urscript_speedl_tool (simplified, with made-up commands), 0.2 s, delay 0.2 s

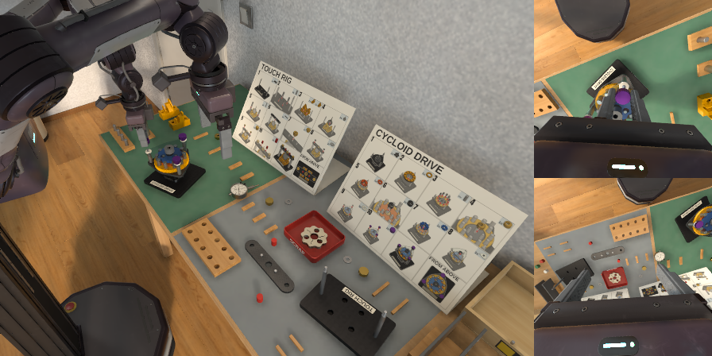R -107 469 630, 0 100 0, -45 0 89, 110. L -378 704 928, 0 100 0, -20 0 98, 24. Base. Camera 869, 0 68 73, 100 0 0

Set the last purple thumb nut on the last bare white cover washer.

right: speedl(in_tool([-0.001, 0.003, 0.000, 0.00, 0.00, 0.00]), a=5)
right: rq_move(0)
left: speedl(in_tool([0.001, 0.001, 0.002, 0.00, 0.00, 0.00]), a=5)
left: rq_move(255)
set_base([0.000, 0.000, 0.00])
